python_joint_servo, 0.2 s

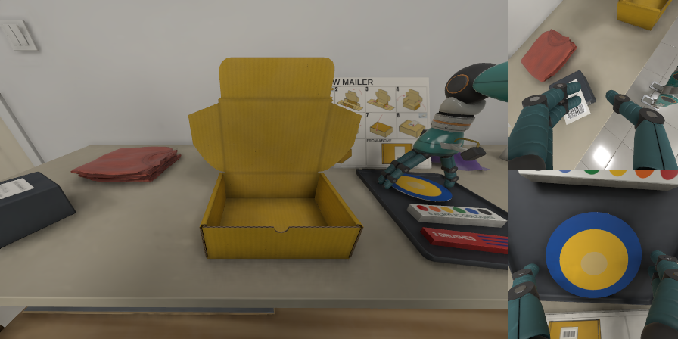R joints 63 52 -44 49 71 -85 -85, 575 -425 817, 1 2 -100, 0 100 2, 126, tips 0 -87 138, 12 86 139, -12 87 140. L joints -19 71 40 117 101 -71 40, 360 435 999, 50 -41 -77, -80 -55 -23, 36, tips 0 27 146, 12 -26 146, -12 -25 146. Torso joints 477. Base. Head 0 28. Camera 199 0 1059, 88 0 -47, 0 -100 0
right.servo_j([1.102, 0.900, -0.769, 0.856, 1.242, -1.475, -1.480])
right.gripper.move(0.126)
right.move_thumb(0.000, -0.087, 0.138)
right.move_index(0.012, 0.086, 0.139)
right.move_middle(-0.012, 0.087, 0.140)
left.servo_j([-0.327, 1.247, 0.690, 2.039, 1.763, -1.241, 0.692])
left.gripper.move(0.036)
left.move_thumb(0.000, 0.027, 0.146)
left.move_index(0.012, -0.026, 0.146)
left.move_middle(-0.012, -0.025, 0.146)
torso.move(0.477)
base.move(0.000, 0.000, 0.000)
head.move(-0.001, 0.487)

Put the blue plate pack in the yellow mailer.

right.servo_j([1.099, 0.891, -0.770, 0.841, 1.239, -1.464, -1.487])
right.move_middle(-0.012, 0.086, 0.140)
left.move_thumb(0.000, 0.027, 0.145)
left.move_middle(-0.012, -0.026, 0.146)
